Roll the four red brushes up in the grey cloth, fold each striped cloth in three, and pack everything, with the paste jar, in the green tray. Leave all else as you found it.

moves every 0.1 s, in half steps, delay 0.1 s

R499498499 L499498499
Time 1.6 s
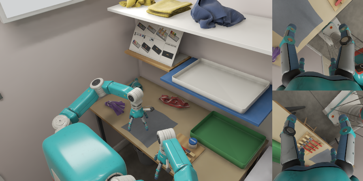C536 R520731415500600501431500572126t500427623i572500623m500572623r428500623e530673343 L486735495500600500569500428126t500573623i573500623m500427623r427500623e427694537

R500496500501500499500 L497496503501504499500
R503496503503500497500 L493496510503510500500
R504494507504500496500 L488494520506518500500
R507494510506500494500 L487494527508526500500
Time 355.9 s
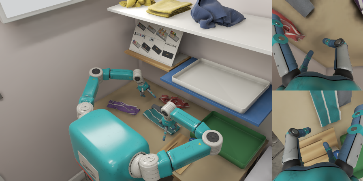C536 R531756505502595530592510463050t500468623i596500608m500532623r407500611e574710432 L500761604527594521430534438040t500527623i596500608m500473623r404500608e414701581

L511504526508534503500
L509504524507534504500
L511504523510534504500
L512502524510534504500
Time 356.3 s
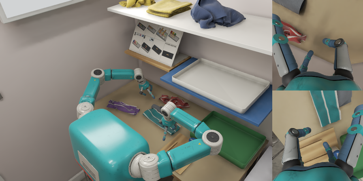C536 R531756505502595530592510463050t500468623i596500608m500532623r407500611e574710432 L503763609529594520415534460040t500527623i596500608m500473623r404500608e417703581

L510500519506526503500
L503500509503514500500
hold
hold
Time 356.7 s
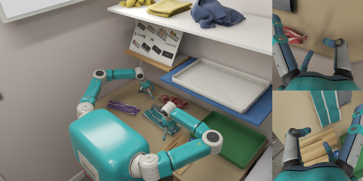C536 R531756505502595530592510463050t500468623i596500608m500532623r407500611e574710432 L504764613530593519409534476040t500527623i596500608m500473623r404500608e418705581

L499496499
hold
B501500500
B509500500
B521500500
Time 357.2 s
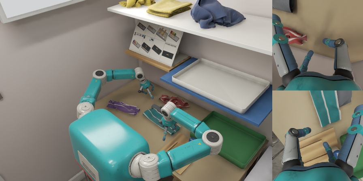C536 R532755505502595530592510463050t500468623i596500608m500532623r407500611e575710433 L505763613531593519409535476040t500527623i596500608m500473623r404500608e420705583

B528500500
B525500500
B513500500
hold
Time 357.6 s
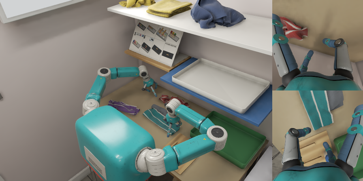C536 R540756513501596529592510463050t500468623i596500608m500532623r407500611e582710439 L513764621530593519409534475040t500527623i596500608m500473623r404500608e426705589

hold
hold
hold
hold
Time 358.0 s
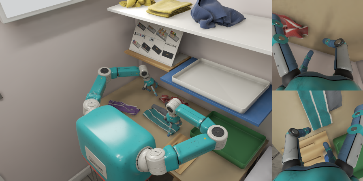C536 R540756513502595530592510463050t500468623i596500608m500532623r407500611e582710439 L513764620530593519409534475040t500527623i596500608m500473623r404500608e427705589

hold
L507498496499494501500t500502500m500498500
L516498493496488504500
L524498491493482507500
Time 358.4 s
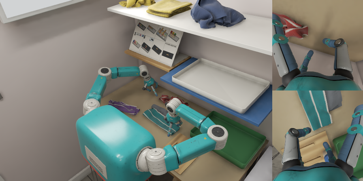C536 R539756512502595530592510463050t500468623i596500608m500532623r407500611e582710439 L514764620529594519410533472042t500528623i596500608m500473623r404500608e429705589

L528498489491478508500
L530498488491476508500
L530500488491476508500
L528502489491474508500
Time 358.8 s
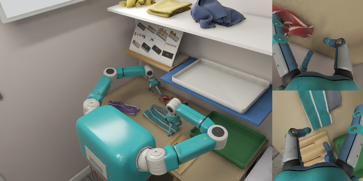C536 R539756512502595530592510463050t500468623i596500608m500532623r407500611e582710439 L520764618520597517414526456044t500529623i596500608m500472623r404500608e441706585

L526506492490474507500
L520516495490476507500
L516524496491476505500
L514528497490476504500
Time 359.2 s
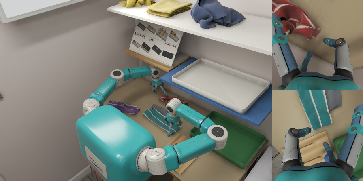C536 R539756512502595530592510463050t500468623i596500608m500532623r407500611e582710439 L525767616512599512423517438044t500529623i596500608m500472623r404500608e453709580

L513528499490478504500
L509528497493486504500
L503526497496492504500
L500520500
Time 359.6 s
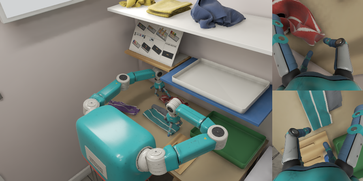C536 R539756512502595530592510463050t500468623i596500608m500532623r407500611e582710439 L527774616507599507432510427044t500529623i596500608m500472623r404500608e461715575

L500514500499498501500
L499508499
L500506497
L499508499
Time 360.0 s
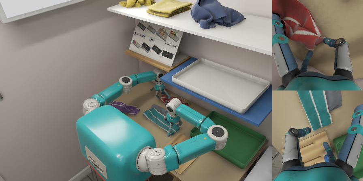C536 R539756512502595530592510463050t500468623i596500608m500532623r407500611e582710439 L527778616506600506433508426044t500529623i596500608m500472623r404500608e463717573

L499510499
L500508500
L500506500
L499504499
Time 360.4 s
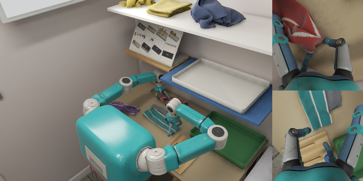C536 R539756512502595530592510463050t500468623i596500608m500532623r407500611e582710439 L527780616506600506433508426044t500529623i596500608m500472623r404500608e464719573

L499504499
hold
hold
L497502500t500497500m500504500
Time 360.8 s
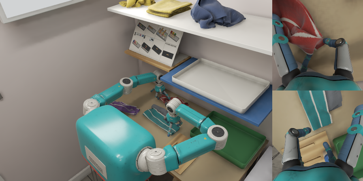C536 R539756512502595530592510463050t500468623i596500608m500532623r407500611e582710439 L527781616506600506433508426043t500528623i596500608m500472623r404500608e464719572

L496502499t500496501m500505500
L496502499m500505500
L496502499t500496500m500505500
Lt500495500m500505500
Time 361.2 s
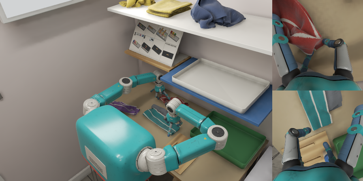C536 R539756512502595530592510463050t500468623i596500608m500532623r407500611e582710439 L527781615506600505433508426036t500525623i596500608m500476623r404500608e462719574

L496502499t500495500m500505500
Lt500499500m500505500
L497502500t500501500m500505500
L497504500m500506500
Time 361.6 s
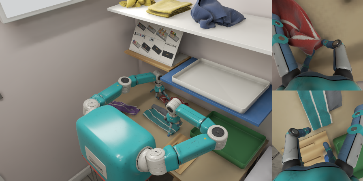C536 R539756512502595530592510463050t500468623i596500608m500532623r407500611e582710439 L526781615506600505433508426028t500522623i596500608m500482623r404500608e461718575

L496502499m500506500
Lm500506499
Lm500506500
Lm500506500
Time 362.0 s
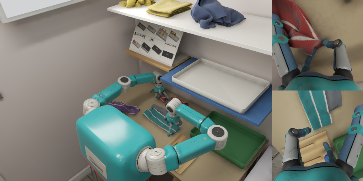C536 R539756512502595530592510463050t500468623i596500608m500532623r407500611e582710439 L526781614506600506433508426020t500522623i596500608m500488623r404500608e460718576

Lm500505500
Lm500506500
Lm500507501
Lm500507502
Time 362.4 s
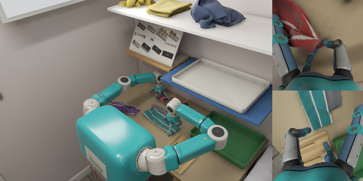C536 R539756512502595530592510463050t500468623i596500608m500532623r407500611e582710439 L526781614506600506433508426015t500522623i596500608m500493624r404500608e460718576

Lt500500501m500508500
Lt500492497i498500502m500512491r501500502
Lt500485493i496500504m500522484r504500503
Lt500482491i495500504m500528479r505500504
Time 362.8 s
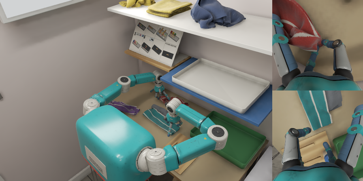C536 R539756512502595530592510463050t500468623i596500608m500532623r407500611e582710439 L526781615506600506433509426003t500519622i596500609m500503623r404500608e460718576

Lt500486493i495500504m500521485r507500506
Li495500504r505500504
Li495500504r504500502
Li494500504r503500502
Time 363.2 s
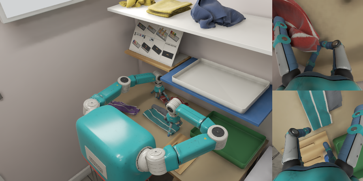C536 R539756512502595530592510463050t500468623i596500608m500532623r407500611e582710439 L526781615506600506433509426000t500518622i590500614m500505622r412500616e460718576

Li494500504r502500501
Li494500504m500521484r505500503
L497496497i494500503r504500502
L494494494i496500502r504500502
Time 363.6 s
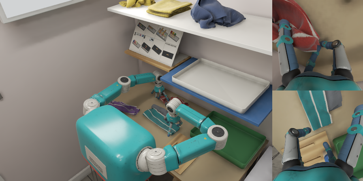C536 R539756512502595530592510463050t500468623i596500608m500532623r407500611e582710439 L526781615506600506433509426000t500518622i583500618m500505622r417500618e460718576

Li497500501r503500502
L496494496i496500502r504500502
L496492496
Li496500502r501500500
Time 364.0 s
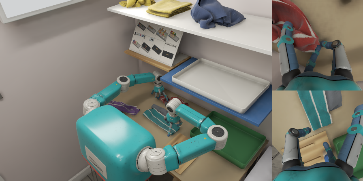C536 R539756512502595530592510463050t500468623i596500608m500532623r407500611e582710439 L525781614506600506433509426000t500518622i578500621m500505622r421500621e457717577

L497492500r501500500
L497492500r502500501
L497488500
L494484500
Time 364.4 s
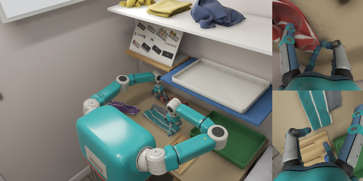C536 R539756512502595530592510463050t500468623i596500608m500532623r407500611e582710439 L525780614506600506433509426000t500518622i575500622m500505622r423500622e457716578

L490480501
L489480503
L493486501
hold
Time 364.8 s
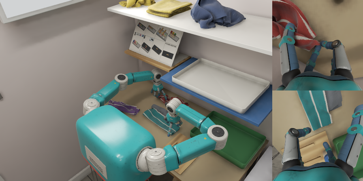C536 R539756512502595530592510463050t500468623i596500608m500532623r407500611e582710439 L523776614506600506433509426000t500518622i575500622m500505622r425500622e455714579

hold
L489488505501498499500
L476478512504494496500
L463472519504490493500
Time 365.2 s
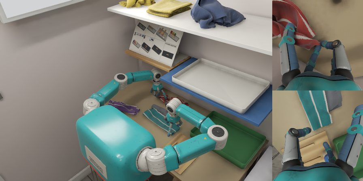C536 R539756512502595530592510463050t500468623i596500608m500532623r407500611e582710439 L522775615507600507434510426000t500518622i575500622m500505622r425500622e451712581

L456470526504486493500
L453474532504486493500
L451480533502484493500
L450486534502484493500
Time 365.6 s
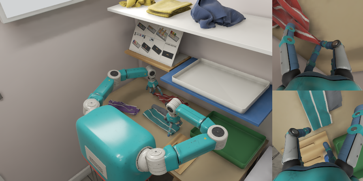C536 R539756512502595530592510463050t500468623i596500608m500532623r407500611e582710439 L512770622511599511442516420000t500518622i575500622m500505622r425500622e438708586

L450488537502484493500
L448488536503484494500
L450488534503482494500
L448486533503482494500
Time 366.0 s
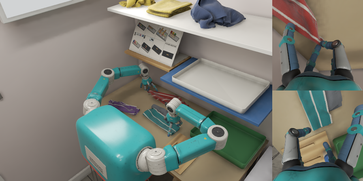C536 R539756512502595530592510463050t500468623i596500608m500532623r407500611e582710439 L502767630515598514454520414000t500518622i575500622m500505622r425500622e428707589

L447486532502480493500
L446486530503480494500
L444484529504478493500
L446484527504478493500e453484501
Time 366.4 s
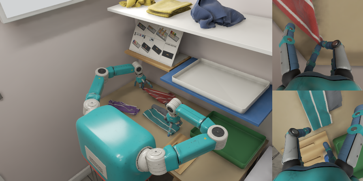C536 R539756512502595530592510463050t500468623i596500608m500532623r407500611e582710439 L490765637517597519468523408000t500518622i575500622m500505622r425500622e417705590

L449484527504478493500
L451486525503480494500
L456488520504482496500
L467490515503488497500
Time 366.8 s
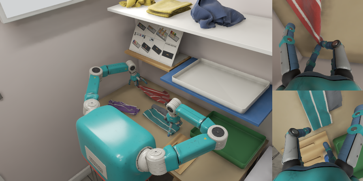C536 R539756512502595530592510463050t500468623i596500608m500532623r407500611e582710439 L479762643518595524485527405000t500518622i575500622m500505622r425500622e408702589

L479492509500492497500
L489494505
L496496501501498499500
hold
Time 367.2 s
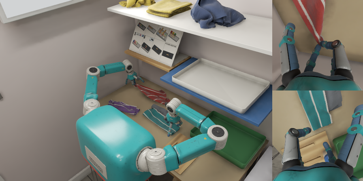C536 R539756512502595530592510463050t500468623i596500608m500532623r407500611e582710439 L475761645518595526490528405000t500518622i575500622m500505622r425500622e406702589

hold
hold
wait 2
B491500500
B476500500
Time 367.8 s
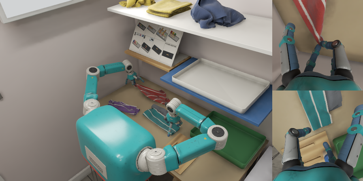C536 R539756512501596529592510463050t500468623i596500608m500532623r407500611e581710438 L475762644518595526490528405000t500518622i575500622m500505622r425500622e405702588

B462500500
L493490496 B453500500
B450500500
B453500500
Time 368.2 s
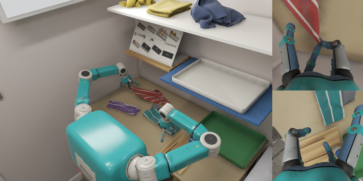C536 R524755498502595530592510463050t500468623i596500608m500532623r407500611e567710425 L460761631518595527491529405000t500518622i575500622m500505622r425500622e391702575

B460500500
B474500500
B489500500
hold
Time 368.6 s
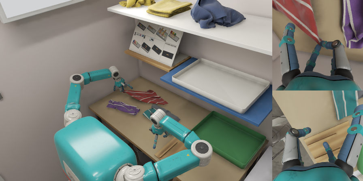C536 R516755490502595530592510463050t500468623i596500608m500532623r407500611e559710417 L452761623519595527491529405000t500518622i575500622m500505622r425500622e382702567

hold
hold
hold
hold
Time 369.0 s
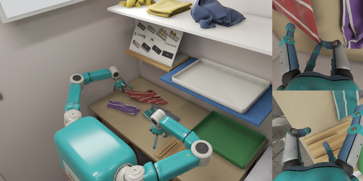C536 R516756490502595530592510463050t500468623i596500608m500532623r407500611e559710417 L452761623518595527491529405000t500518622i575500622m500505622r425500622e382702567

hold
hold
hold
hold
R500496497503498500500 L499482496500494494500
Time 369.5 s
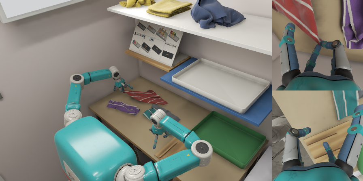C536 R516756490502595530592510463050t500468623i596500608m500532623r407500611e559710417 L452761623518595527491529405000t500518622i575500622m500505622r425500622e382702567

R499494496506494500500 L499464490499488490500
R499490493508492500500 L500446486499482484500
R500490492511490500500 L500438483498478480500
R502490490511490500500 L502432482498478480500
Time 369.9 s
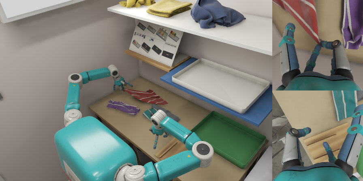C536 R516755489500594534594512468050t500468623i596500608m500532623r407500611e560711413 L452753621524593528503528404000t500518622i575500622m500505622r425500622e377698566

R500488492511490500500 L502430482498478480500
R502488493513490502500 L502430482498478480500
R500490492511490503500 L500430480496478479500
R500490492510490502500 L503428480498480480500
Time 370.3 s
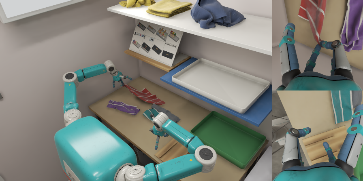C536 R517753488496590542596515476050t500468623i596500608m500532623r407500611e562712407 L453739617533589531523524406000t500518622i575500622m500505622r425500622e371694563

R500490492511490500500 L502426482496482482500
R502490493511490500500 L502428482496484484500
R502488493513488502500 L502428482495486486500
R499488493513488502500 L503428480495486486500
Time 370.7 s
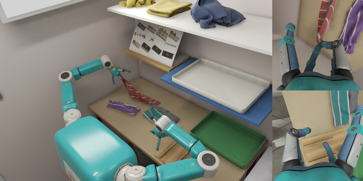C536 R517751487492587549597517486050t500468623i596500608m500532623r407500611e563713401 L454723613540585534539518409000t500518622i575500622m500505622r425500622e369690561

R500490492511490500500 L502428482496486484500e493478490
R500490492511490500500 L503428480496488484500
R502490493511490500500 L503428480495488486500
R502490493511490500500 L503428480493490487500
